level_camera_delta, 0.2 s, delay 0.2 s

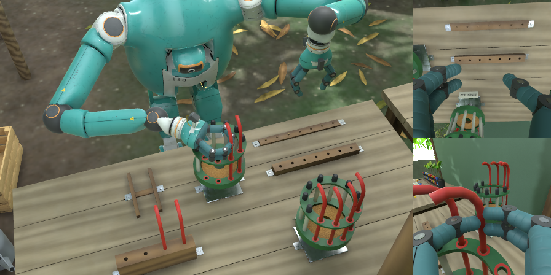R 35 1012 833, 92 9 -39, -39 0 -92, 2, tips 0 -10 129, 12 8 130, -12 9 131. L 269 980 1027, 0 100 0, 98 0 20, 56, tips 0 37 146, 12 -36 146, -12 -36 147. Base. Camera 1273, -3 76 65, 100 4 0

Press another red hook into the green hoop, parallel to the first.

R500502499500500500506t500496500i500504501m500503500 L500501500500500500501t500500500i500500500m500500500
